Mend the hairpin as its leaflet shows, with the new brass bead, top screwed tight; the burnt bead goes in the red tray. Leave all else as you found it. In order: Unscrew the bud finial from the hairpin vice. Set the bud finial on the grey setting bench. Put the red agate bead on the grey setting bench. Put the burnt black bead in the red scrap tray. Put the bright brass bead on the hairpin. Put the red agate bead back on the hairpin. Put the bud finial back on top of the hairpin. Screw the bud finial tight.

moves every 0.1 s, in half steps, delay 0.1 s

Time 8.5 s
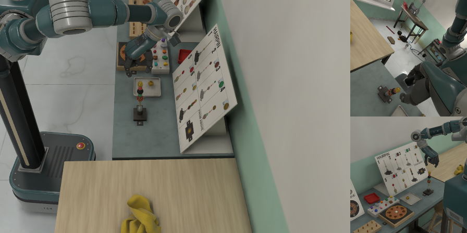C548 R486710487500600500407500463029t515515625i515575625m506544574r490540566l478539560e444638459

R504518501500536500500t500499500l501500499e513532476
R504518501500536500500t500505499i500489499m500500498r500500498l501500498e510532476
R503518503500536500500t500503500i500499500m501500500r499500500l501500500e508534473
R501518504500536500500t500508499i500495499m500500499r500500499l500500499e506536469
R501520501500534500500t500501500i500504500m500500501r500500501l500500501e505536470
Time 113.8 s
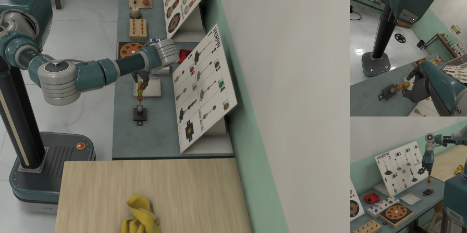C548 R488723487499600500430499572014t515527624i515568625m506543571r490541561l478540555e440669430

R499500501500380500500m500500502r500501503e552480569
R500498503499380499500i499499500m500500502r500500502e538452571
R501498501499380499500m500500502l500500501e524438568
R499498501497380500500r500499501e512438558
R500498500499380499500r500499501e501446541
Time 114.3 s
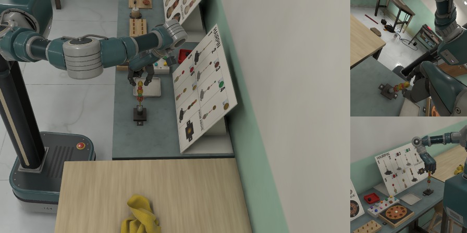C548 R488723488499600501403499477014t515526624i515567625m506543573r490541565l479539559e452661447

R500496500499380499500e488446525
R500498500500382500500e483458508
R500498503500382500500
R499498504500380500500
R499498504500380500500e461490454
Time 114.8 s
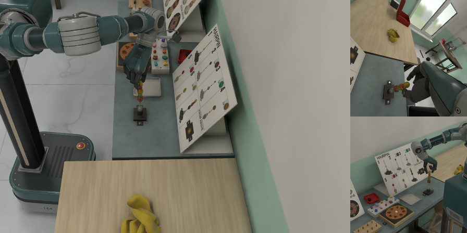C548 R488723487499600500470499405013t515526624i515567625m506543574r490540566l479539560e449649451

R499498504500382500500
R499498504500382500500
R497498503501382499500
R497498503501380499500
R497498503500382500500
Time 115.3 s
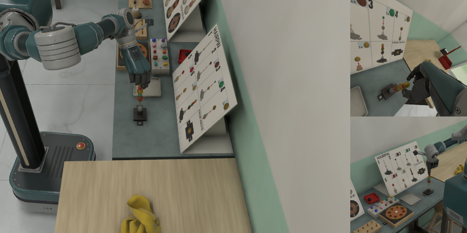C548 R488723487499600499566500425013t515526624i515567625m506543574r490540566l479539560e437650436

R497498503500386500500
R499498501501390501500t500501500i500499500
R499498501503398500500t500505500i500496500
R499500501503406500500e443542461
R499500501503418500500t500504500i500495500
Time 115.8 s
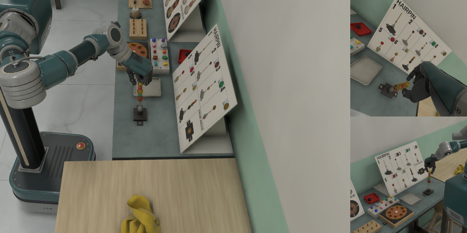C548 R488723488499600498599501513011t515528624i515566625m506543574r490540566l479539560e418664417

R501498501503448500500t500504500i500495500
Rt500504500i500495500
R499500501t500501500i500498500
Rt500508497i501492497m500500499r500500499l500500499
Rt501515495i502486495m500500497r500500497l501500497
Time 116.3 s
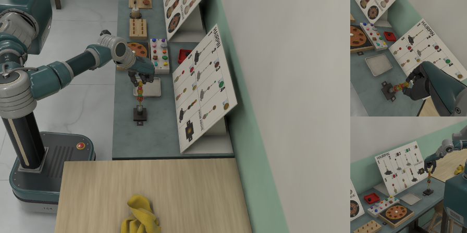C548 R488722488499600499587501549006t515531625i515561626m506543574r490540566l479539560e413667414

R497500503500522500500t502518493i503482493e504510499
R497500503500556500500m500500497r500500497l501501497e517510503
R497500503500584500500t501518494m500500497r500500497l501500497
R499500504499600499500i503482493m500500497l500500498
R500500503497610500500t502517494m500500497r500500497l500500498e573450552
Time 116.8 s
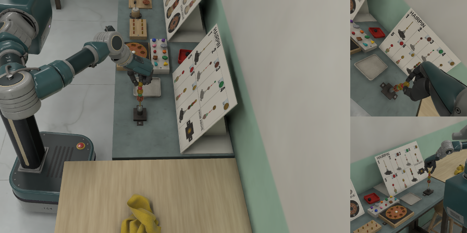C548 R488723488499600500598501519003t515533624i516560625m507544570r490540562l479539555e416668415

R500500503497616500500
R499500501499618501500t504518494m500500497r500501497l500501498
R499500501499620499500e586460586
R499500501497622500500m500500497l500501498
R499500501499622501500t504518494i503483494r499501499l500501499e565462590
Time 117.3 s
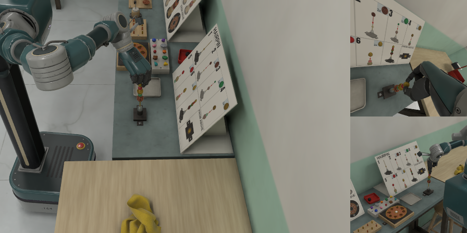C548 R488723487500600501571501429004t514533624i516559625m507544566r490541558l479540552e436657432

R499500501499620501500e549464583
R497500500499620501500m500501498r500501499l500501499e540474573
R497502500499622501500
R497502500499622501500
R497502500499622501500e522518520
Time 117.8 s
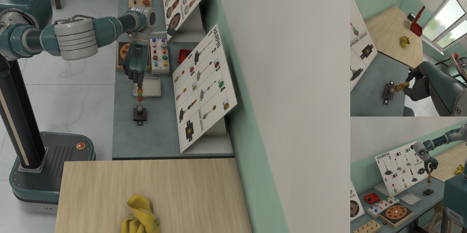C548 R488723487500600500475500403004t514533624i516560625m507545563r490542556l478542551e449651450

R497502500500620500500t505518494r499501499
R496502501500620500500
R496502501500622500500e495516477
R497502500500622500500
R497502500501622499500
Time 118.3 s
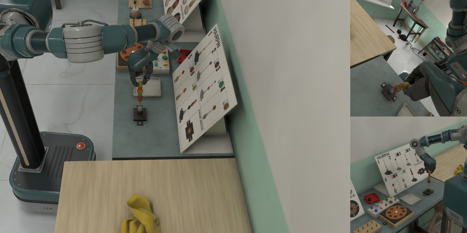C548 R488723488499600498404499471004t514533624i516559625m507545562r490543556l478542551e451655451

R497502500501622499500
R497502500501622499500e451528423
R499500501501622499500e438536413
R497500500501622499500
R497500500500622497500e417526419
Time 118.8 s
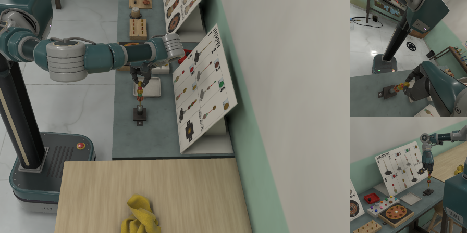C548 R488722488499600499427500568004t514533624i516560625m507545562r490543556l478542551e441659435

R499500501500622497500e412528426
R499500501500620497500t507518494
R499500501500614497500
R499500501501608496500
R497500503503580497500t502509497i501491497e449492479
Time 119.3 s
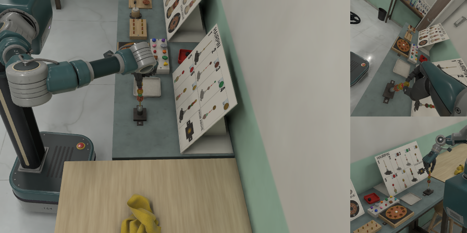C548 R488723488499600498519502598004t515534624i516560626m507545562r490543556l478542551e421662419

R497500503501540499500t498500500i500499500
R497500503500488500500t498499500i500501500e506530492
R499502501500438500500t499498500i500501500e531548498
R499502499501404501500t500498500i500502500
R499500501501388501500t500497500i500502500
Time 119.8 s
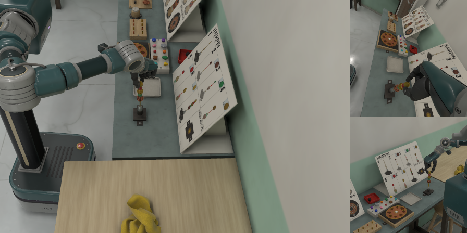C548 R488723487499600499537501593007t514532624i515563626m507545562r490543556l478542551e418666416

R499498504501382501500t501496500i500503499m500499504r500499504l500499503
R497498503501380501500r500499503
R497498503501380501500m500499508r500498506l501498506
R497500503501380501500m499499507r500499504l501499503e581492572
R499500501500380500500m499500505
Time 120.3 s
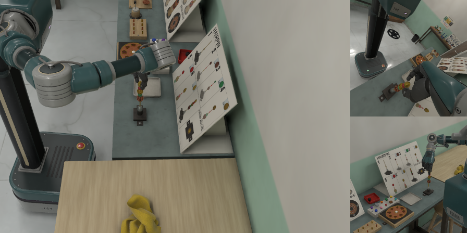C548 R488723487499600500441500581013t515528624i515567625m507543567r490541560l478540554e438669428

R499498501500380500500i500499500r500500502l500500502
R499498501499380501500m500500502r500500502e548474570
R500498503497380500500m500500502r500500502e534444573
R500496503499380499500m500501502r500500502l500500502e520432567
R499498501499380499500m500501501e506438552
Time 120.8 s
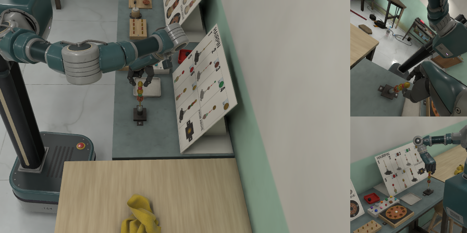C548 R488723487499600500400499491012t515527624i515567625m506543573r490541564l478540558e451663445

R499498499499380499500r500500502l501500501
R500498500500380500500
R501498501500380500500
R500498503500382500500
R499498504500382500500
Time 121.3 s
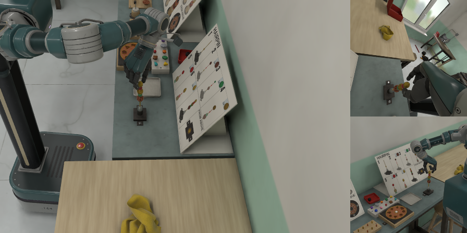C548 R488723487499600500457500410013t515527624i515567625m506543574r490541566l479540559e451654450

R499498504500382500500
R499498504500380500500e449498438
R497498503500380500500
R497498503500382500500
R497498503501382499500e417536411
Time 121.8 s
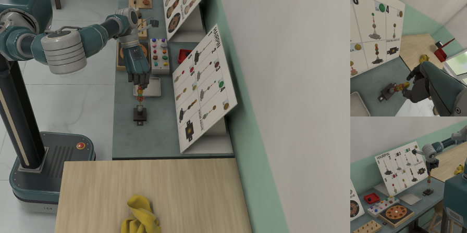C548 R488723487499600499555500417013t515527624i515567625m506543574r490541566l479540559e440653437

R497498503501382499500
R497498503501384499500
R499500501500388500500t500502500i499497500
R499500501501396501500t500503500i500496500
R499500501503404500500t500503500i500496500e447536468
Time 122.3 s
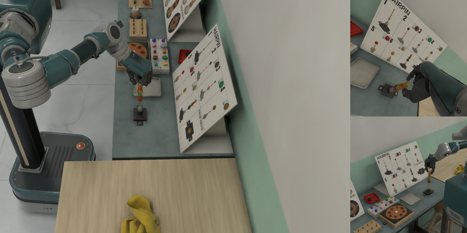C548 R488723488499600498600501502012t515528624i515566625m506543574r490541566l479540559e420664418

R499498501504430499500t500503500i500495500
R501498501503466500500t500503500i500495500
Ri500497500
Rt500499500
Rt501507498i501492497m500500499r500500499l500500499
